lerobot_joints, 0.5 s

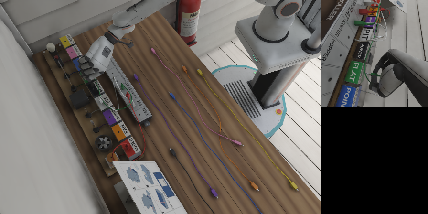R joints 14 59 65 -72 -41 9, 964 -85 103, 80 -22 -55, 31 95 7, 0, tips 24 52 154, 26 80 157, 9 65 88, -14 62 79, -32 59 72. Torso joints 582. Base. Camera 864 703 1119, -15 -44 -89, -94 34 0
{"j1.pos": 13.5, "j2.pos": 59.4, "j3.pos": 65.0, "j4.pos": -72.4, "j5.pos": -41.4, "j6.pos": 9.1, "grip.pos": 0, "thumb_x.pos": 24.3, "thumb_y.pos": 52.0, "thumb_z.pos": 154.2, "index_x.pos": 25.8, "index_y.pos": 79.6, "index_z.pos": 157.0, "middle_x.pos": 9.1, "middle_y.pos": 64.8, "middle_z.pos": 88.0, "ring_x.pos": -14.5, "ring_y.pos": 61.8, "ring_z.pos": 78.8, "little_x.pos": -31.8, "little_y.pos": 59.5, "little_z.pos": 71.6, "t1.pos": 582.0, "forward.pos": 0.0, "left.pos": 0.0, "turn_left.pos": 0.0}

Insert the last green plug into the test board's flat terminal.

{"j1.pos": 14.2, "j2.pos": 61.8, "j3.pos": 64.4, "j4.pos": -66.7, "j5.pos": -44.4, "j6.pos": 6.3, "grip.pos": 0, "thumb_x.pos": 25.4, "thumb_y.pos": 64.2, "thumb_z.pos": 148.3, "index_x.pos": 27.8, "index_y.pos": 66.6, "index_z.pos": 150.0, "middle_x.pos": 9.1, "middle_y.pos": 65.2, "middle_z.pos": 87.5, "ring_x.pos": -14.6, "ring_y.pos": 62.0, "ring_z.pos": 78.6, "little_x.pos": -30.8, "little_y.pos": 60.2, "little_z.pos": 71.1, "t1.pos": 582.1, "forward.pos": 0.0, "left.pos": -0.1, "turn_left.pos": 0.0}
